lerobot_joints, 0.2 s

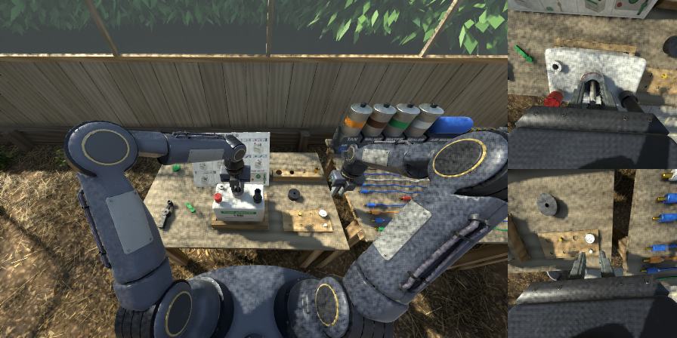R joints 8 25 -10 100 -19 51 -6, 444 -350 196, 0 0 -100, 1 -100 0, 24. L joints -5 40 24 98 -40 60 49, 457 68 211, 1 0 -100, -1 -100 0, 29. Torso joints 506. Base. Head 0 49. Camera 51 -1 797, 66 0 -75, 0 -100 0
{"right_j1.pos": 8.4, "right_j2.pos": 25.2, "right_j3.pos": -10.1, "right_j4.pos": 99.9, "right_j5.pos": -19.2, "right_j6.pos": 50.8, "right_j7.pos": -6.1, "right_grip.pos": 22, "left_j1.pos": -4.9, "left_j2.pos": 39.6, "left_j3.pos": 23.8, "left_j4.pos": 98.2, "left_j5.pos": -39.5, "left_j6.pos": 60.1, "left_j7.pos": 48.7, "left_grip.pos": 26, "t1.pos": 506.3, "forward.pos": 0.0, "left.pos": 0.0, "turn_left.pos": 0.0, "pan.pos": 0.0, "tilt.pos": 48.8}

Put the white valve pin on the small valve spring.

{"right_j1.pos": 9.1, "right_j2.pos": 26.1, "right_j3.pos": -10.6, "right_j4.pos": 102.6, "right_j5.pos": -19.7, "right_j6.pos": 47.0, "right_j7.pos": -5.8, "right_grip.pos": 33, "left_j1.pos": -5.3, "left_j2.pos": 38.3, "left_j3.pos": 24.4, "left_j4.pos": 97.4, "left_j5.pos": -38.3, "left_j6.pos": 62.1, "left_j7.pos": 48.0, "left_grip.pos": 26, "t1.pos": 506.3, "forward.pos": 0.0, "left.pos": -0.1, "turn_left.pos": 0.0, "pan.pos": 0.0, "tilt.pos": 48.8}
